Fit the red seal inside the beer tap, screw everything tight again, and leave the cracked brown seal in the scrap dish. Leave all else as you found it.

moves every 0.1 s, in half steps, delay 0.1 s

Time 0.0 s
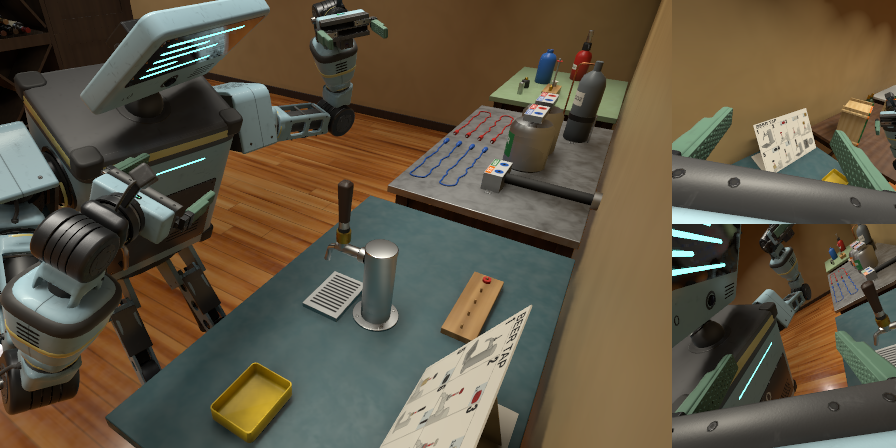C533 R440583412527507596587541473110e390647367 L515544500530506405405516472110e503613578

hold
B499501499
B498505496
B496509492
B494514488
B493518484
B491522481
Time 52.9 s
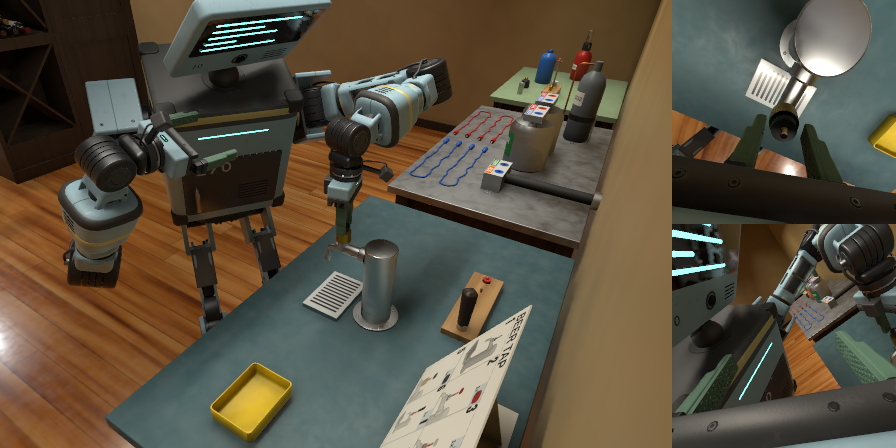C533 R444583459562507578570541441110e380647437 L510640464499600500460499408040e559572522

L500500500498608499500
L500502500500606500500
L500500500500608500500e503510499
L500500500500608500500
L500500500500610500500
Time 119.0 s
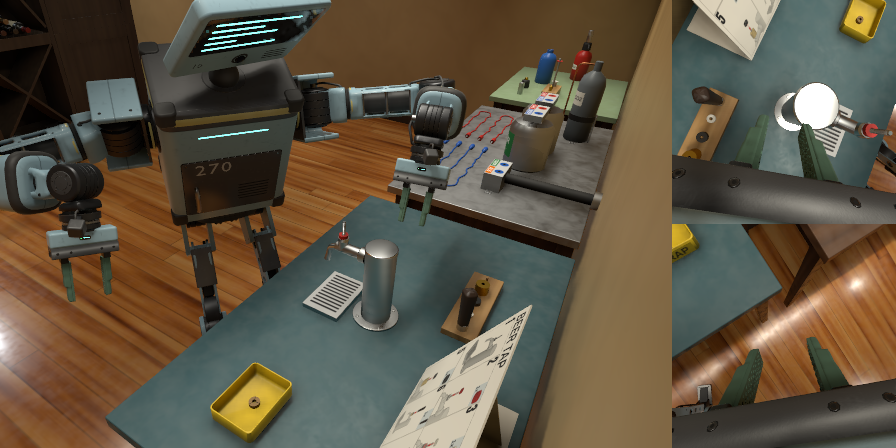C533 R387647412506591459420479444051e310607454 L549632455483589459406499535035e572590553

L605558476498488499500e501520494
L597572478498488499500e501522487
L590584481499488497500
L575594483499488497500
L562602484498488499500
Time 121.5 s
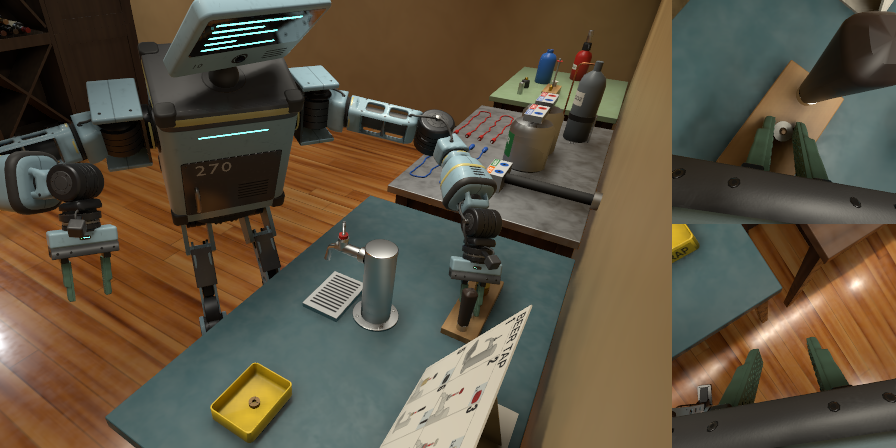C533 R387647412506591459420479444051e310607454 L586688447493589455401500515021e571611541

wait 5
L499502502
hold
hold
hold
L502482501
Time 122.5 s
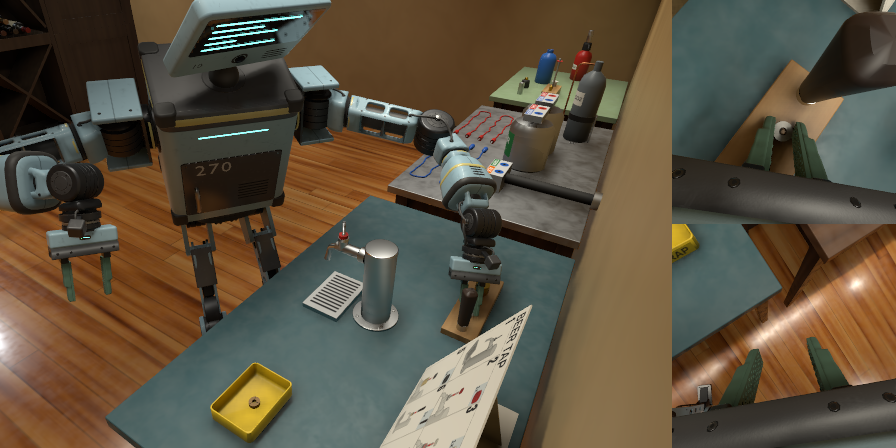C533 R387647412506591459420479444051e310607454 L586688447493589455401500515021e571610541

L500460500500502500500
L493432501500506500500
L482414505502512501500
L465398509502516501500
L445394515503518499500
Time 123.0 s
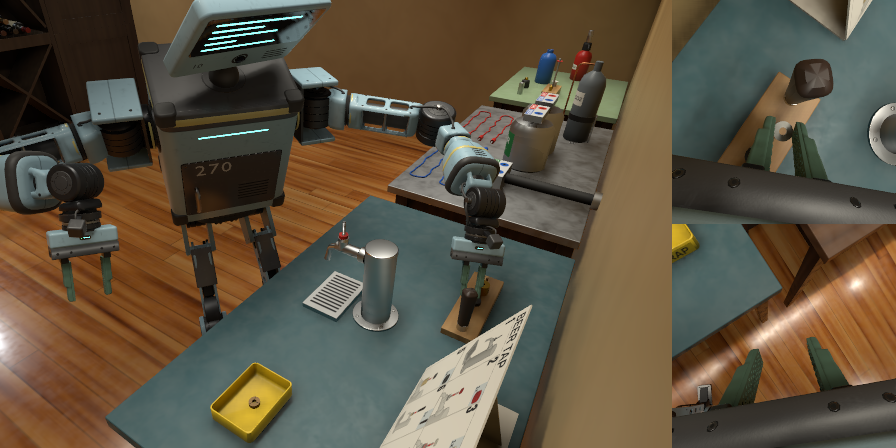C533 R387647412506591459420479444051e310607454 L583672448490590457402499521021e572605544

L426400519503520499500e503458532
L413408523502520501500
L403420527501520503500
L396430528501522503500
L390436530502522501500
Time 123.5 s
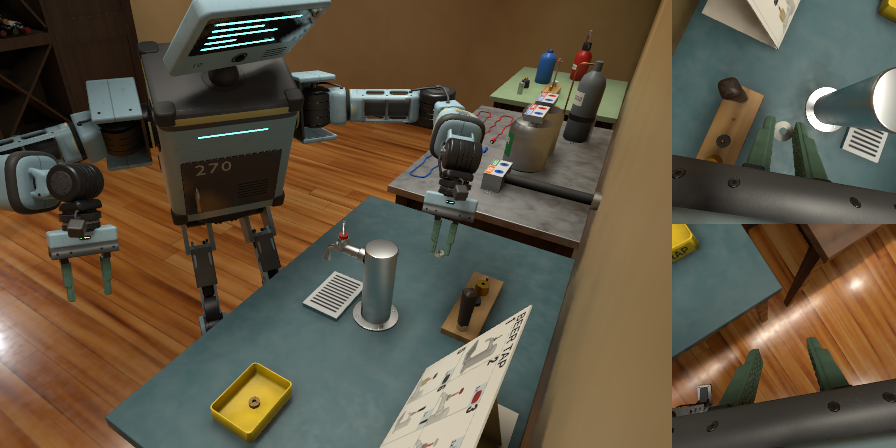C533 R387647412506591459420479444051e310607454 L561647454483590460408499538021e573596552

L386442530500520500500
Re500502500 L381450530499520502500e497478501
L381458532501520503500e497476492
L383466531501518503500e497480483
L389474527499518502500e496482479
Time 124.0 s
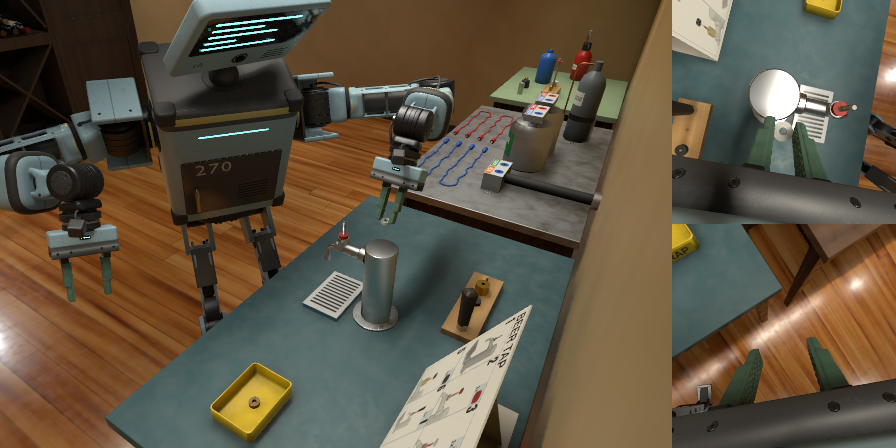C533 R387647412506591459420479444051e310607454 L526631463475590464417499556021e572589553

Re503496499 L411488522499514502500
L441502515
L471504507499502502500
hold
hold
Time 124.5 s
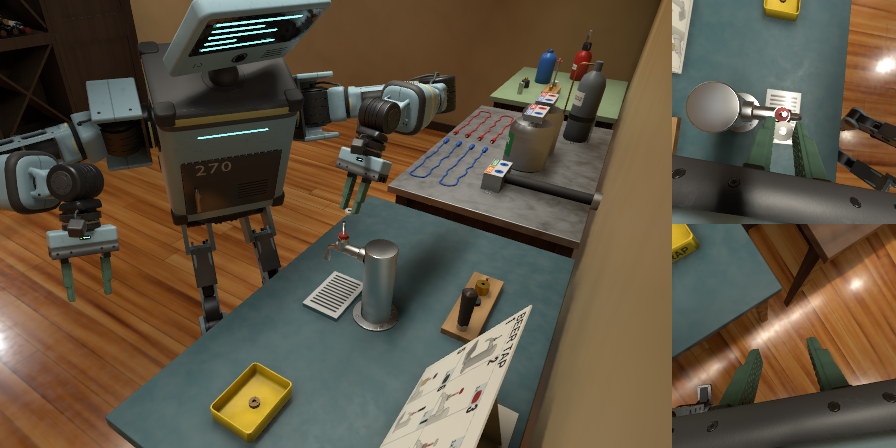C533 R387647412506591459420479444051e310606454 L512630467472589465421499561021e572587549

L500500500
L498500499
L491504490
L487510481499500502500
L487514481
L491514485
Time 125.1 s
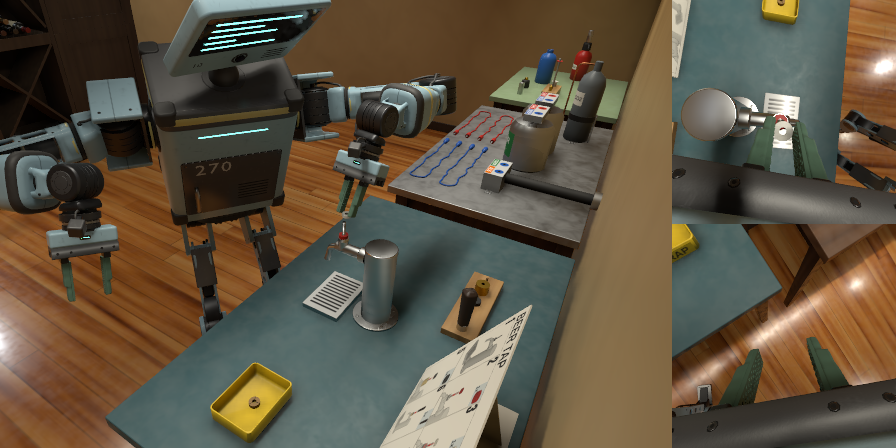C533 R387647412506591459420479444051e310606454 L510632464471589465421498561021e571587545

L494518493
L498522499
L500516500
hold
hold
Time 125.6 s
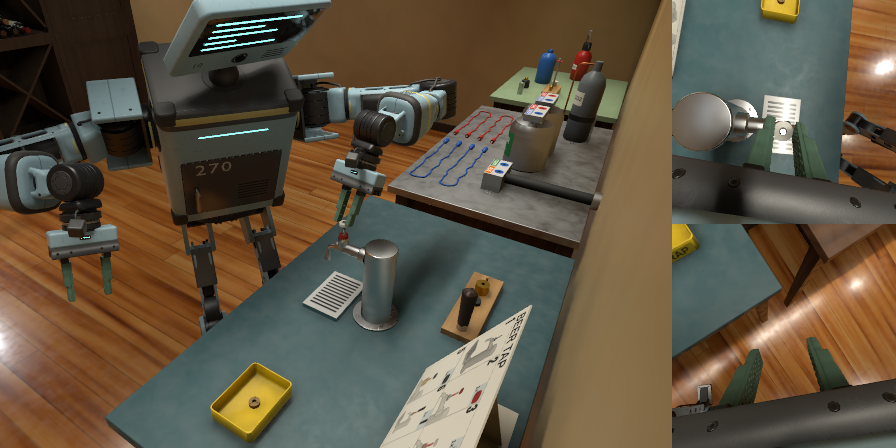C533 R387647412506591459420479444051e310606454 L509636463471589465421498561021e571589544

hold
hold
hold
L500498500
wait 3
L501512498
L500522500
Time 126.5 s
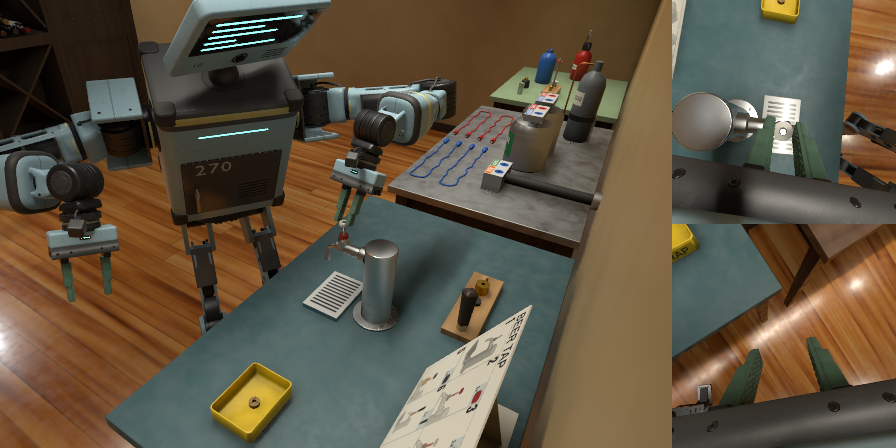C533 R387647412506591459420479444051e310606454 L509636463471589465421498561021e571589544

L500528500
L500528500
L500520500
L500512500500500500514
hold
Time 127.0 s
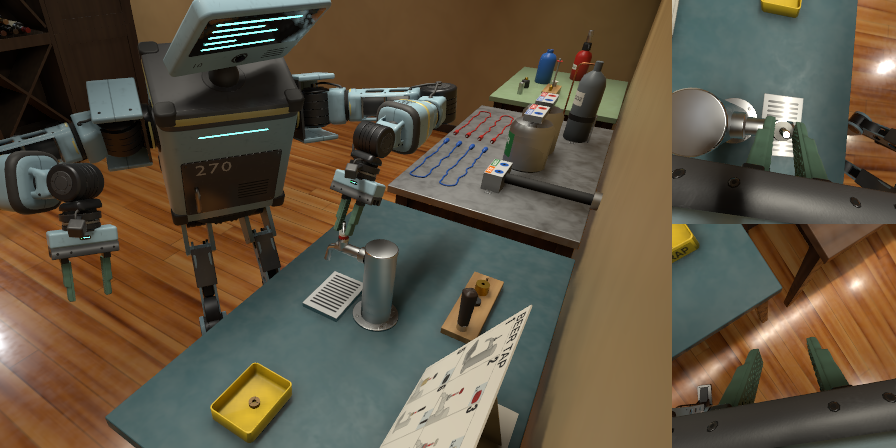C533 R387647412506591459420479444051e310606454 L509642463471589465421498561023e571591544

hold
L501500498499498502500
hold
L500500500500500500500
hold
hold
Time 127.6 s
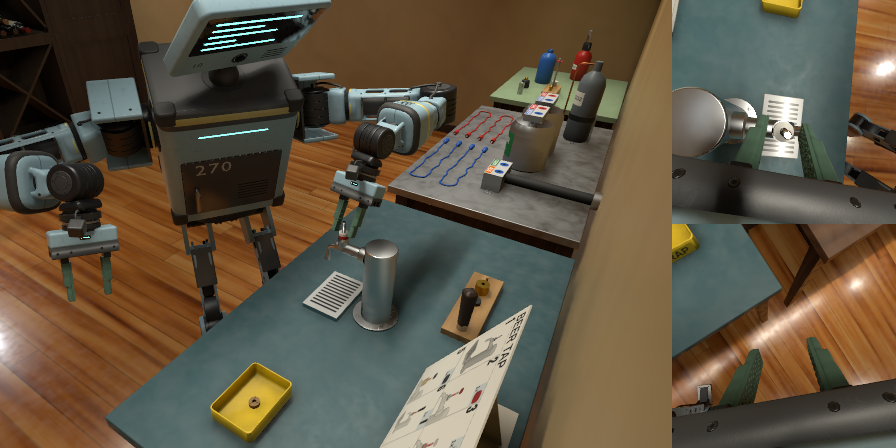C533 R387647412506591459420479444051e310606454 L509643463470589464421498561035e572592544

hold
L500486500
L500474500
L500462500
L504458502502500501513
L533470504504494500500
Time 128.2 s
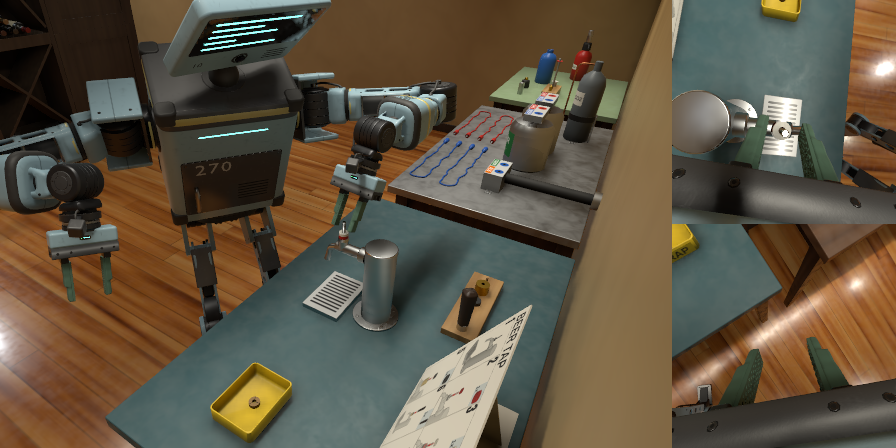C533 R387647412506591459420479444051e310606454 L509638463470589464421498561035e571590544

L568490504510488498500
L600506507516484498500e503502532
L619518509519480497500e502504529
L623526509519478496500e503506528
L626532508518478495500
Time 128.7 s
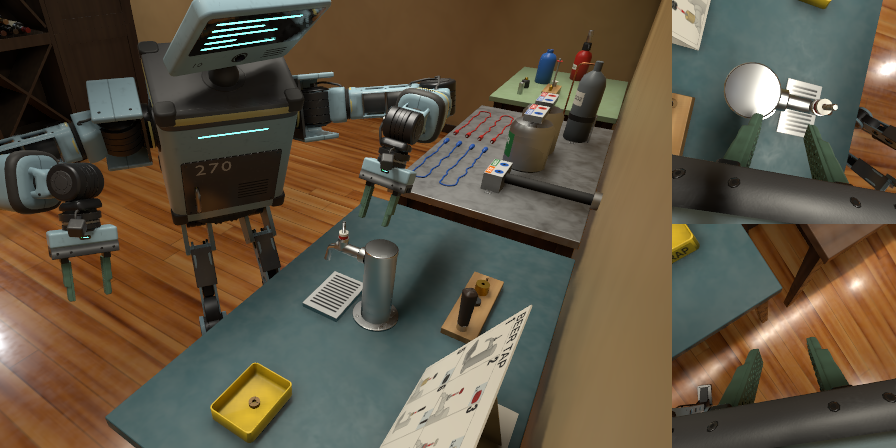C533 R387647412506591459420479444051e310606454 L529636464476593471414493551048e572590551

L626534508518478495500
L625540510518476493500
L621546508517476492500
L618552506517478492500
L613558507517478492500e499506473
